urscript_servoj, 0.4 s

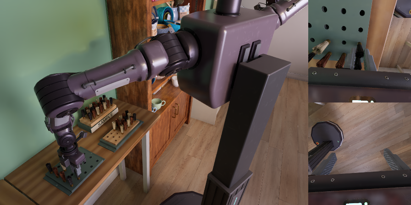R joints 38 141 -50 108 -77 36 76, 192 -588 491, 0 0 -100, 0 -100 0, 110. L joints 44 81 -91 86 -43 -4 26, 314 509 75, 0 0 -100, -92 -39 0, 18. Torso joints 937. Base. Camera -357 597 839, 65 -51 -56, -61 -79 1
servoj([0.6604, 2.4533, -0.8704, 1.8892, -1.3488, 0.6231, 1.3250]) # right
rq_move(0) # right
servoj([0.7665, 1.4095, -1.5873, 1.4967, -0.7491, -0.0637, 0.4574]) # left
rq_move(214) # left
set_torso([0.937])
set_base([0.000, 0.000, 0.0000])

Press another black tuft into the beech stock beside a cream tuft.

servoj([0.6589, 2.4520, -0.8693, 1.8880, -1.3489, 0.6231, 1.3254]) # right
servoj([0.8281, 1.4769, -1.5199, 1.6465, -0.8835, -0.1133, 0.5243]) # left
rq_move(255) # left
set_base([0.000, 0.000, -0.0003])
